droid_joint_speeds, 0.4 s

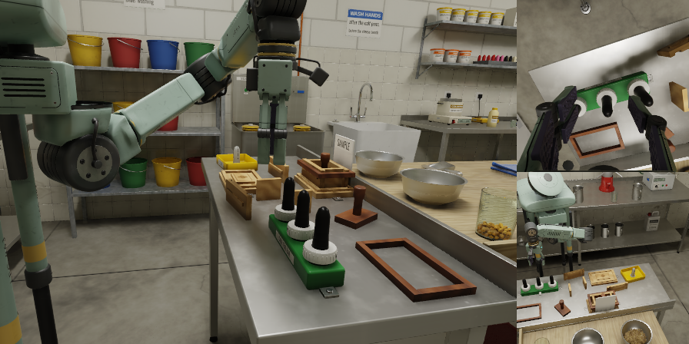R joints -31 114 59 111 -124 -107 117, 539 -199 1079, 1 0 -100, 48 88 0, 66. Torso joints 619. Base. Camera 278 -715 1193, 40 88 -26, 91 -40 4

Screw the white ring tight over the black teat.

done
